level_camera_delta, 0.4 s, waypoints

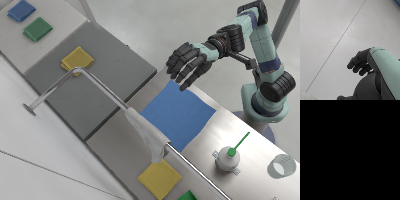R -4 605 332, -70 21 -68, -16 -98 -14, 57, tips 15 11 124, 21 83 125, 4 83 125, -12 84 122, -28 85 109. Camera 1295, -13 90 42, 99 14 0

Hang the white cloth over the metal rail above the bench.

R547509544511499490513t500494500i500506500m500506500r500506500l500506499
